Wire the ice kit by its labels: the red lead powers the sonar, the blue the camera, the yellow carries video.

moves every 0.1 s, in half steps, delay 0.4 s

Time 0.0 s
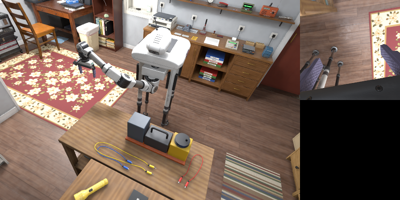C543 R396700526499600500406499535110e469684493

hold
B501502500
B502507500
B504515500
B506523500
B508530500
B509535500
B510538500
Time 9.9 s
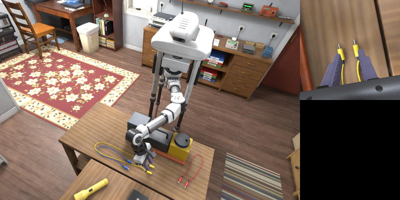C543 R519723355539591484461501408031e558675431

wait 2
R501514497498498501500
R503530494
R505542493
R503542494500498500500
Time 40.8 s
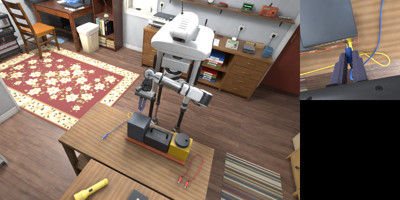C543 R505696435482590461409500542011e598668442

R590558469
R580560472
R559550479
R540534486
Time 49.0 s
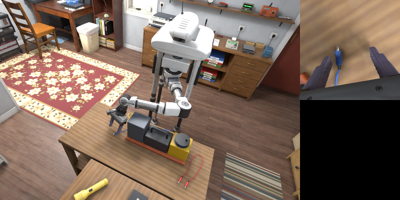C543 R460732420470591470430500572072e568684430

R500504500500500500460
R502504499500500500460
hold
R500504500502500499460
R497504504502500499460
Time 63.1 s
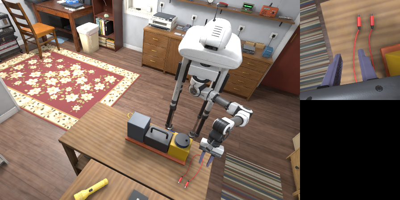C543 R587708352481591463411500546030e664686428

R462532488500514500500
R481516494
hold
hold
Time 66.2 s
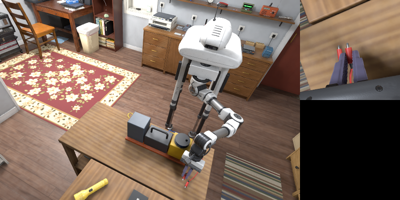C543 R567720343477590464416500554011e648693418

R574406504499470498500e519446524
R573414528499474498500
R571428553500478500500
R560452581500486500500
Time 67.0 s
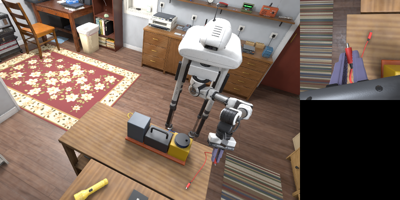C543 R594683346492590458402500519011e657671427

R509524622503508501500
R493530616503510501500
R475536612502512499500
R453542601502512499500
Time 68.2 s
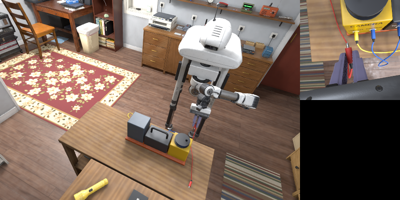C543 R583697409487590459405500531011e678672446

R411558519500508500500e414504439
R432546513
R456532507501504502500
R479516504
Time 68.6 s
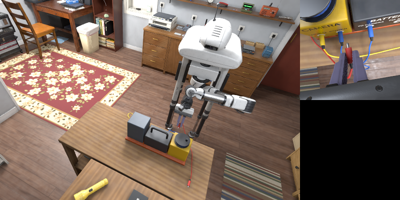C543 R562709417484590460407500537011e663668432

R494504501
hold
hold
R484506504
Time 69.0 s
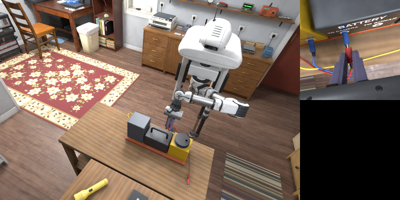C543 R549718419483590461409500540011e648669423

R468512508499500498500
R454518511
R447518512
R445520511
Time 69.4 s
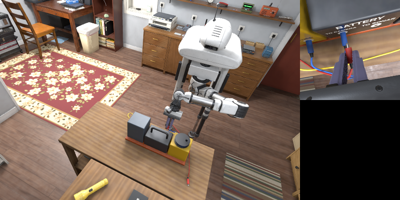C543 R549718419482590461409500540011e648669422

R449518506
R464510496
R478504484
R488500477
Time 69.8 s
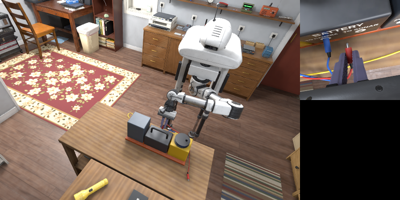C543 R539721422483590461409501540011e637667418

R491500478
R490500476
R489500474
R490502476
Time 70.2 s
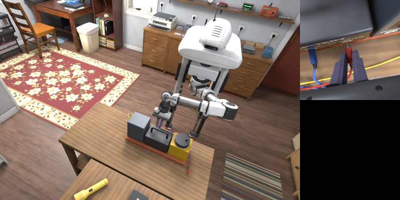C543 R532723420483590461409500540011e628667416

hold
hold
R498500492
R502500499
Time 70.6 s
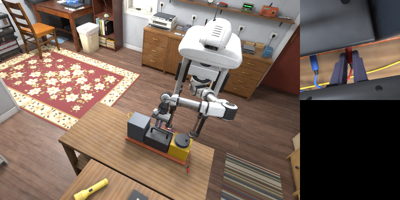C543 R531723418484591463409501541011e628668416

R503500501
R503500501
hold
hold
R503500501500498500519
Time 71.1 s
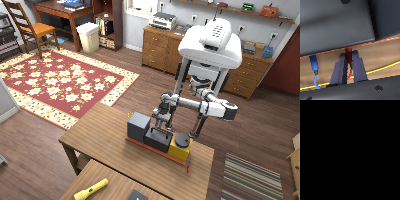C543 R531723418483591462409500541011e628668416

hold
hold
hold
hold
hold
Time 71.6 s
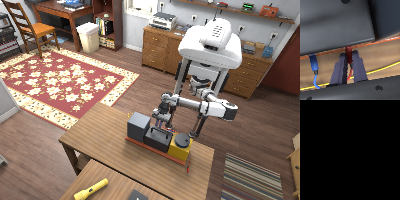C543 R531723418483590461409500541011e628668416

hold
hold
hold
hold
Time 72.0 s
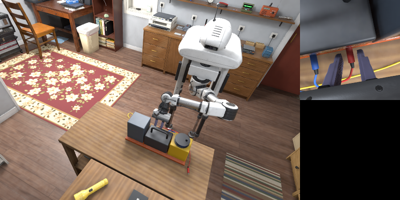C543 R531723418483590461408500540030e628668416

R501484506500500500503
R507468510500500500510
R526448507
R546436497502500499518
R565434482e573492528
R579438470500500500507e586506532
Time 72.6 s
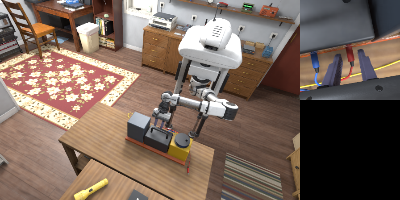C543 R532721419483590461408500540030e628667416

R586442462
R587442459500500500508
R587446455
R587450450499500498508
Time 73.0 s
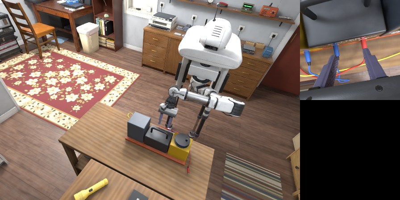C543 R542708417483591461408500540054e638664420

R586456444
R583458439500500500508
R580464433
R580470429500500500508
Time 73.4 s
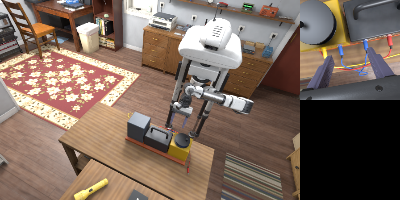C543 R561697408483591461409500540070e656667428

R578480424
R572494417499500498507
R560518415
R543542414500500500503
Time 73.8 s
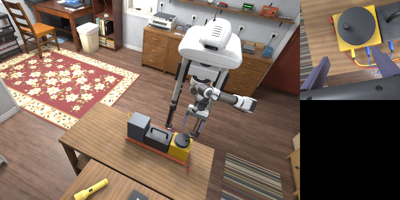C543 R578688395483591461409500541086e668671436

R523566423
R504584430498500501503
R489594440497500499500
R483596446e483554475
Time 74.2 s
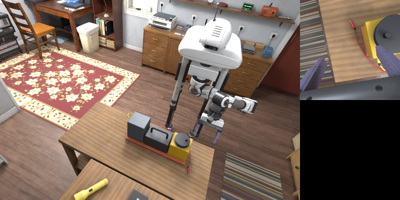C543 R592689378483591462409500541097e673676439

R480594452
R484586456500500500503
R487564466
R491542478
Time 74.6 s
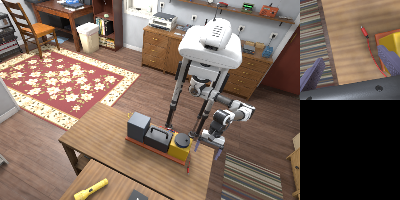C543 R593706364483591462409500541100e672685436

R494522489
hold
hold
hold
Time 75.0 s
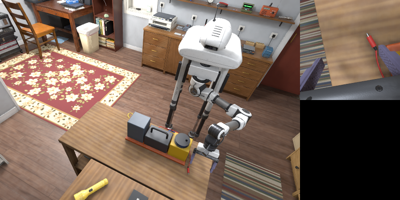C543 R590722356483591462409500541103e669694432

R491512500
R481528498499502503500
R477540499
R481544498
R489538501
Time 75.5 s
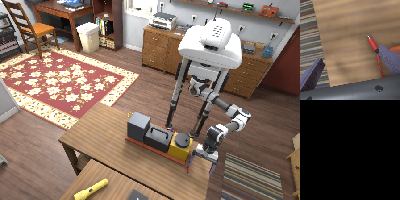C543 R590724355483591461409501541103e668695431

R496530500
R500518500
hold
R500506500502500499460
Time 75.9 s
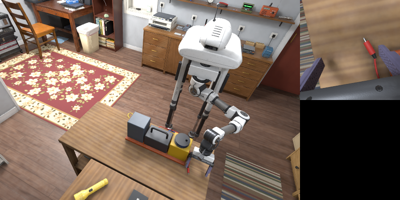C543 R586731354482590461409500542103e667699430

R500506500502500499460
R500506500502500499460
hold
R500506500500500500460
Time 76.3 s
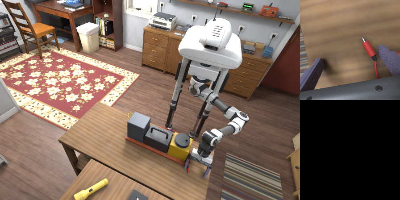C543 R585735354482590461409500542103e667701431

R500506500500500500460
R502506499502500499460
R504506498502500499460
R499506498500500500463
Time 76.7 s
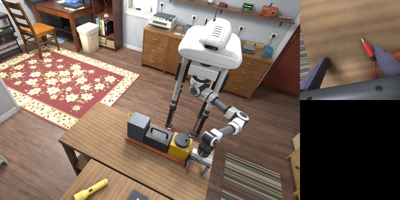C543 R585735355482590461409500542081e667701430

hold
hold
hold
hold
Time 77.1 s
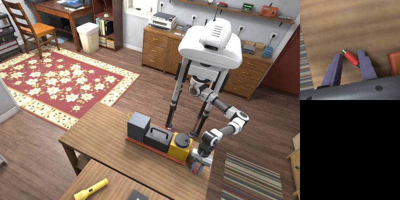C543 R585735355482590461409500542023e667701431

hold
R501506497502500499510
hold
hold
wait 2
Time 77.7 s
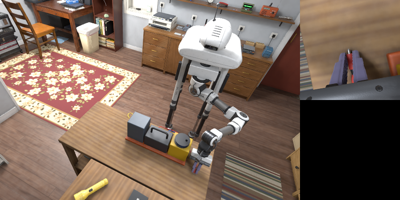C543 R585735355482590461409500542011e667701431

hold
R506504499
R509502504
R510502511
R510504515
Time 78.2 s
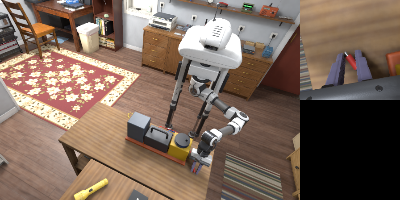C543 R585735355482591462409500542021e666701430

R506506512
R504506507
R503506505502500499479
hold
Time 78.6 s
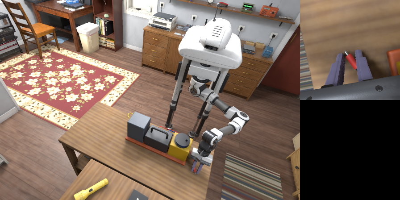C543 R586735356482590461409500542021e668701431

hold
hold
R501506502
hold
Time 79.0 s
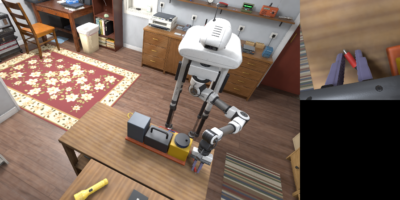C543 R586735357482590461409500542021e669701432

hold
hold
R500506500500500500525
hold
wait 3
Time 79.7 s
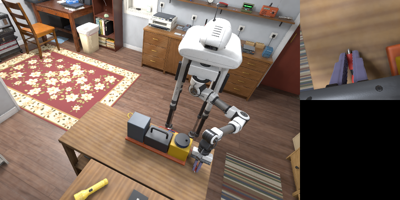C543 R587735357482590461409500542011e669701432

hold
R494504501
R494498501
R496494500
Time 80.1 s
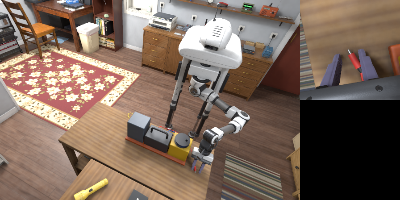C543 R588735357482590460409500542033e669701433

hold
hold
R500500500
hold
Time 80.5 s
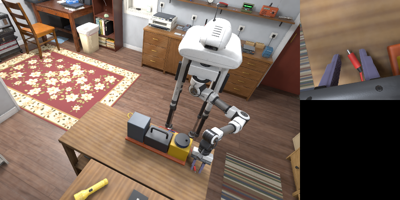C543 R587735357482590461409500542036e669701432

R501500506500500500504e501508502
R505500513
R506504515
R505508513
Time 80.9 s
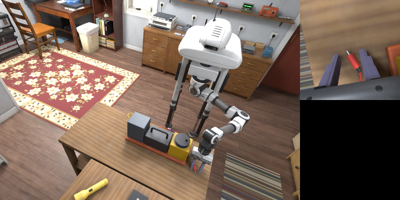C543 R587734357482590461409500542036e669700432

R502508508
hold
hold
R501504502502500499460
